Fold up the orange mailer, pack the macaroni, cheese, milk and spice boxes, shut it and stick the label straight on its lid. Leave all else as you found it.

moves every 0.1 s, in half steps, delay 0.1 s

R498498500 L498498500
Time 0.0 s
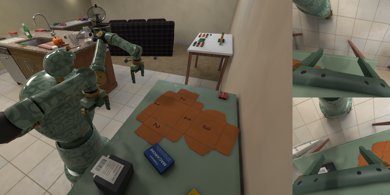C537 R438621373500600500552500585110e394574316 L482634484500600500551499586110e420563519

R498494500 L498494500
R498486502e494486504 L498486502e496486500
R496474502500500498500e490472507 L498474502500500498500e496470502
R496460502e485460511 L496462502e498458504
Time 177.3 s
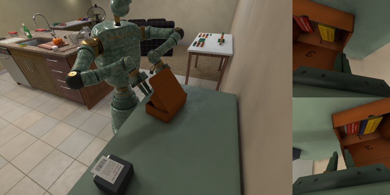C537 R498616414555571457564498577013e403581400 L542628456556571456560503580002e560566528

R471442478491462523500
R491456488486446533500
R504468498484440535500
R510476503484438535500
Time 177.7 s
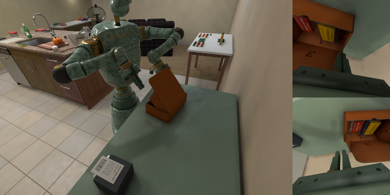C537 R493605410553578467538514592008e398573400 L541628456556571456560503580002e560566528

R512480505484436535500
R512480505482438537503
R512480505482438535503
R512480505484438535492
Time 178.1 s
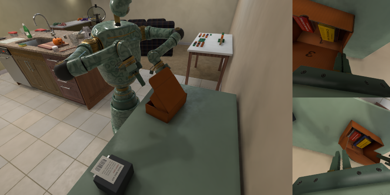C537 R495600411542589480481530593011e406569399 L541628456556571456560503580002e560566528

R512482505484438535500
R517482511482438535500
R525484517484440537500
R544490531488452531500
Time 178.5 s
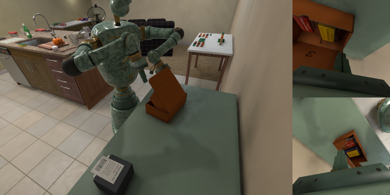C537 R498596413527595485439530574000e419563400 L541628456556571456560503580002e560566528

R567504550495474518500
R580512563500490508500
R584514567502498504500
R562518561502500502500 L498506500502500504520
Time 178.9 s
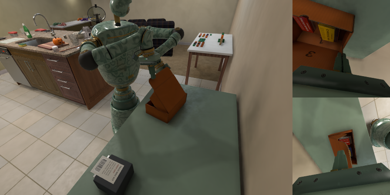C537 R513597424517598486423522560000e440560407 L541628456556571456560503580002e560566528

R525524551
R498522532 L491488513504500502523
R493512516 L478454533
L491440553500500500515
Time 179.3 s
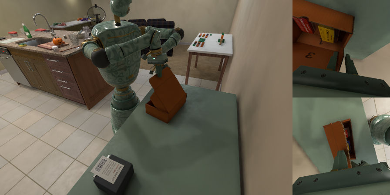C537 R518602432516598487423521560000e445561409 L540627458555572457560502580025e560563529

L530450564
L557470557504512502515
L560486539510532501500
L547498517512550501509
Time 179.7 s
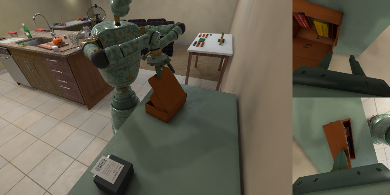C537 R518602433517598487423521560000e445561409 L547618469551573455565501576055e567560549

L528508498514560501500e515516589
L515512485514566499508e506508560
L509516481514568499500
L507516482516568501508
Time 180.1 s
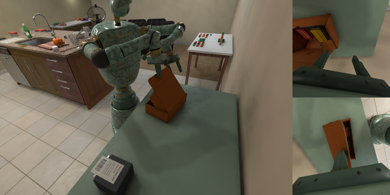C537 R518602433517598487423521561000e445561409 L553620468525579444594495534072e569563563

L507516484516568501500
L507516484514570501508
L507516486514570501500
L507516484516568501508
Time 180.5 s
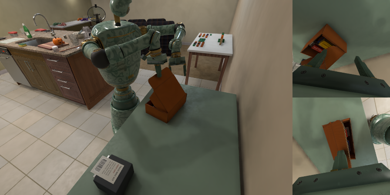C537 R518602433517598487423521561000e445561409 L555624465499585447599495490088e569564563

L509518481516568501500
L508526471516566505508
L506534458517562509500
L503540444517548513506
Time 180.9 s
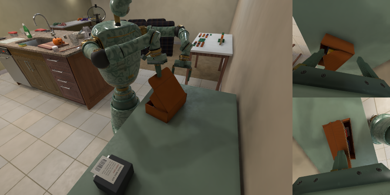C537 R518602433517598487423521561000e445561409 L557630458472590468580504440104e567570548

L502542436515532515500
L500540440513520515500
L498524464
hold
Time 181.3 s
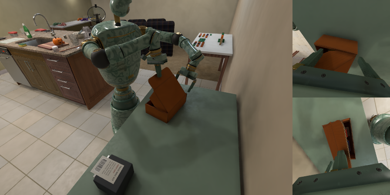C537 R518602433517598487423521561000e445561409 L557638447457589482567518428110e557577525

L502498500500500498500
hold
hold
hold
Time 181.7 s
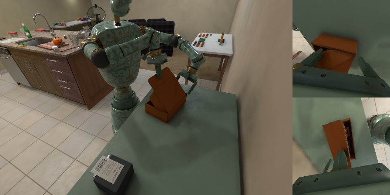C537 R518602433517598487423521561000e445561409 L557638447458589483567518428110e557577524

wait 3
R500500502
hold
hold
R483520519498502498500 L500516502
R468538536498504496500 L498532502500502500500
R464548542496502494500e487530491 L496532502
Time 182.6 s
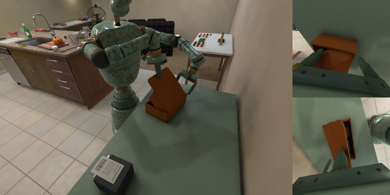C537 R515606437518597485425523561000e443563408 L557642447458589483567518428110e556579524

R466550540496500494500 L496524504
R468556538496500492500 L498522504
R472558536496500492500 L498520502
R474560532494500494500 L498516502
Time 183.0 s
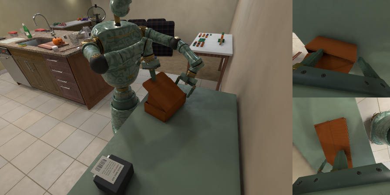C537 R509616444523596482426529561000e442570407 L556645447458589483567518428110e556582524

R478562527494500494500
R483566525496500494500 L498514502
R487568523496500494500
R491570519496500494500e501560510
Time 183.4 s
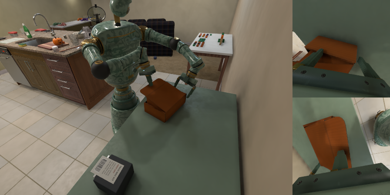C537 R505630449527594478428535560000e442579407 L556646448456588483566519428110e556582523

R493570516496500494500
R493574510496498492500
R494576506494498492500
R492570504
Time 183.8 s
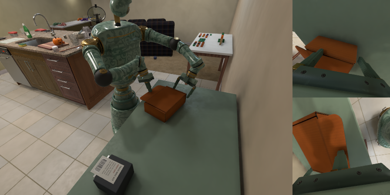C537 R504645452532591474430541558000e441592410 L556646448456588483566519428110e555582523

R494560504
R500548498
R504538494
R511518487
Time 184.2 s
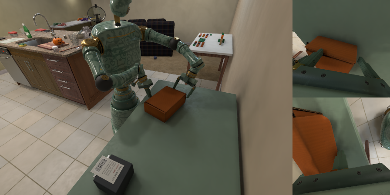C537 R503658452533591473430542557000e439599412 L556646448456588483566519428110e556582523

R515494485
R517472485
R517458487
R519454487
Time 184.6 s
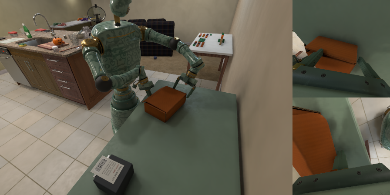C537 R505655450533591473430542557000e440596411 L556646448456588483566519428110e556582523

R521456485
R525456483500500502500
R531454478502500504500
R537454474504500504500
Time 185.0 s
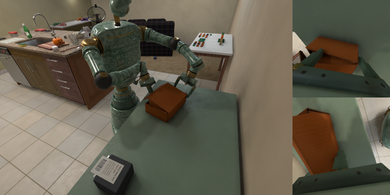C537 R508646447532591474429541558000e441590410 L556646448456588484566519428110e556582523

R540456470504500506500
R544464467506500508500 L498514498498500496500
R538474472506500508500
R504480498
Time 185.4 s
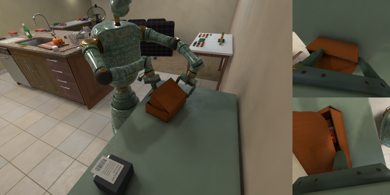C537 R517638441527594478427535560000e444585410 L556646448456588483566519428110e556582523

R466480528
R439466550500500502500 L500512500
R437448556502500504500
R467426556504500504500
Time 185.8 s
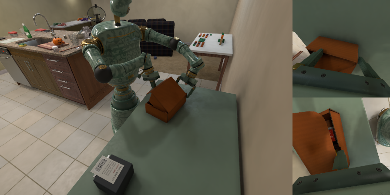C537 R507631450526594479427534560000e444578408 L556646448456588483566519428110e556582523

R505416552504500504500
R544430535
R563454518
R544480505500500502500e529494520
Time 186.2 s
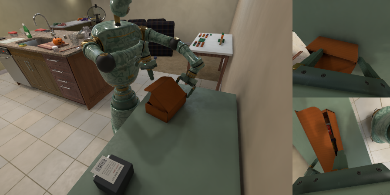C537 R512618457524595480427531560000e453566413 L556646448456588483566519428110e556582523

R516492501e510504507
hold
hold
hold
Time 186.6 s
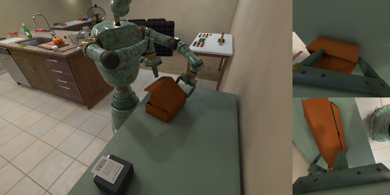C537 R515616458524595480426531560000e454566414 L556646448456588483566519428110e556582523

R512510493 L498516498
R523524487 L498518498
R521540487498500498500 L500520498
R514550491496500494500
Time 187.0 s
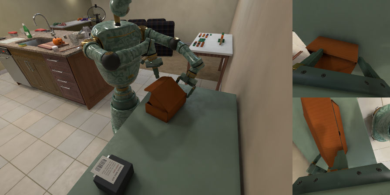C537 R519621456524595480426531560000e455571415 L556646448455588483566520428110e555583523

R511554489496500492500
R515552485494500492500
R523546481492500492500
R525538479494500492500
